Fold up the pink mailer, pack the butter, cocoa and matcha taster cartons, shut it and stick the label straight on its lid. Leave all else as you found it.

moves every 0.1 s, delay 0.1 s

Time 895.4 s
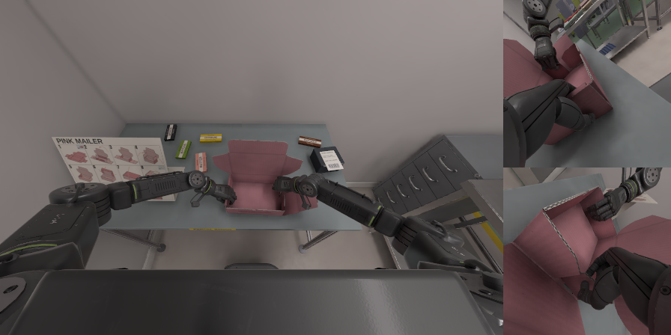C556 R532669336506592538401500516000t514529591i516541591m505538553r491536547l482535543e597600266 L473674322505600493400505497008t512466603i518447604m504444604r489445602l478440591e403589286 E500556

L500511499494499505500t501495499r500501500
L499512498t501495498i500499500m500499500
L499514498i500501500m500501500
L499514498t501495499
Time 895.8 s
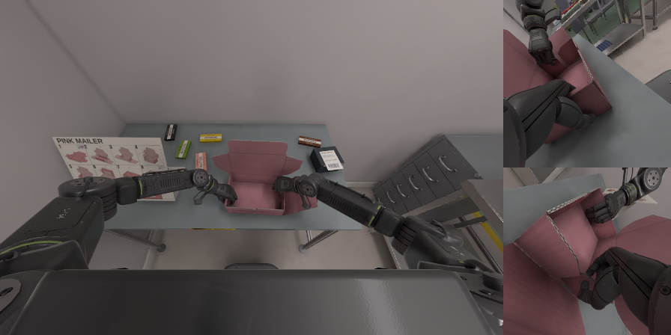C556 R532669336506592538401500516000t514529591i516541591m505538553r491536547l482535543e597600267 L473676323500599490400500497009t512466603i518446605m504443605r490445602l477440591e406588290 E500556

L498514498m500501500
hold
Li500499500
L498513497
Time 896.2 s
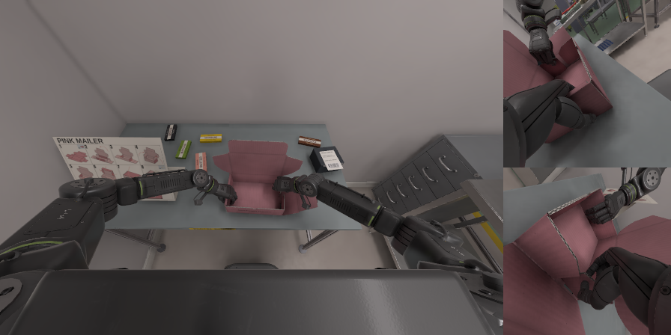C556 R532669337506592538401500516000t514529591i516541591m505538553r491536547l482535543e597600267 L473676324501600492400501497010t513467604i518446605m504444605r489445602l477440591e406588290 E500556

hold
Rt501511495i502490491 Lt500496498m500499500
Rt500503499i500497498 L498512497t500503500i500496500m500496500r500497500l500498500
Rt500499500i500501500 L498511497t500514500i500492500m500493500r500495500l501496500
Rt500498500i500501500 L498510497t500519500i500490500m500492500r500490500l500492500
Rt500497500i500502500 L497508497t500516500r500491500l501493500
